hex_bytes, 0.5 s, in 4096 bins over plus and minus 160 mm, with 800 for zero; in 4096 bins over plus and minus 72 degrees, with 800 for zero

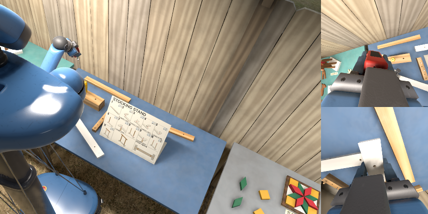R -416 1471 1140, 1 100 0, -61 0 79, 48. L -355 1103 1273, 16 74 65, 61 44 -65, 46. Base. Camera 1544, 12 77 63, 99 -15 0

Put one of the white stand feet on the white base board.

7FF80592A8008008009708008008008008008009D5800800800
